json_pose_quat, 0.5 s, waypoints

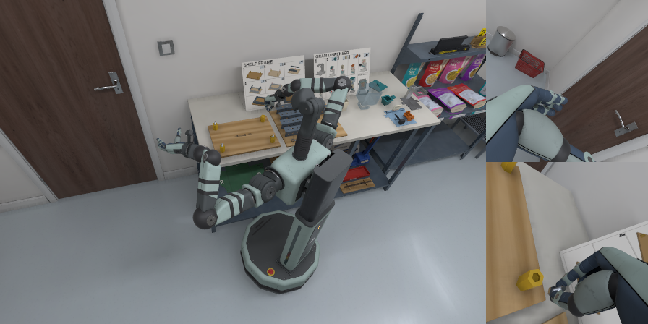R 483 -286 932, 0 0 -100, 99 15 0, 0, tips 12 31 104, 13 47 106, 6 37 57, -8 35 51. L 463 394 1182, 92 -38 -5, -34 -88 33, 81, tips 13 10 103, 18 -89 104, 3 -89 105, -11 -90 102. Base. Camera -361 804 2081, 44 -46 -77, -69 -72 4
{"right": {"position": [0.483, -0.286, 0.932], "rotation": [0.001, -0.651, -0.759, 0.001], "gripper": 0.000, "thumb": [0.012, 0.031, 0.104], "index": [0.013, 0.047, 0.106], "middle": [0.006, 0.037, 0.057], "ring": [-0.008, 0.035, 0.051]}, "left": {"position": [0.463, 0.394, 1.182], "rotation": [0.246, 0.723, -0.016, 0.645], "gripper": 0.081, "thumb": [0.013, 0.010, 0.103], "index": [0.018, -0.089, 0.104], "middle": [0.003, -0.089, 0.105], "ring": [-0.011, -0.090, 0.102]}, "base": [0.000, 0.000, 0.000]}

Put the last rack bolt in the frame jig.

{"right": {"position": [0.483, -0.284, 0.933], "thumb": [0.012, 0.035, 0.103], "index": [0.015, 0.042, 0.105], "middle": [0.006, 0.036, 0.057]}, "left": {"position": [0.463, 0.396, 1.182]}, "base": [0.001, -0.007, 0.029]}
